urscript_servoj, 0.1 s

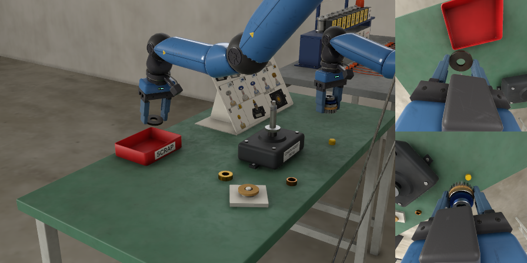R joints -3 11 88 0 -100 2, 505 -196 136, 0 0 -100, 1 -100 0, 57. L joints 13 34 57 0 -79 -13, 657 353 158, 21 5 -98, 1 -100 -5, 54. Torso joints 845. Base. Camera -578 891 650, 81 -45 -37, -49 -87 -1
servoj([-0.0470, 0.1997, 1.5401, -0.0010, -1.7385, 0.0399]) # right
rq_move(99) # right
servoj([0.2337, 0.5864, 0.9977, 0.0026, -1.3740, -0.2305]) # left
rq_move(108) # left
set_torso([0.845])
set_base([0.000, 0.000, 0.0000])

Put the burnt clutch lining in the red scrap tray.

servoj([-0.0476, 0.1974, 1.5491, -0.0012, -1.7444, 0.0405]) # right
rq_move(126) # right
servoj([0.2344, 0.5826, 1.0063, 0.0030, -1.3787, -0.2310]) # left
rq_move(135) # left
set_base([0.024, 0.011, -0.0257])
